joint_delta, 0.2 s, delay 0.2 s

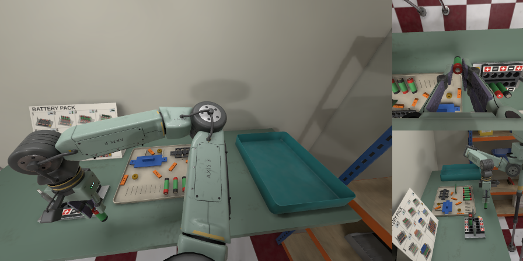R joints 19 109 -77 125 -67 89 -69, 477 275 120, 1 0 -100, 5 100 0, 19. Torso joints 613. Base. Camera 243 -11 559, 81 -10 -58, -12 -99 0

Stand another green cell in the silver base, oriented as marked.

R401523503323517563648481 T502
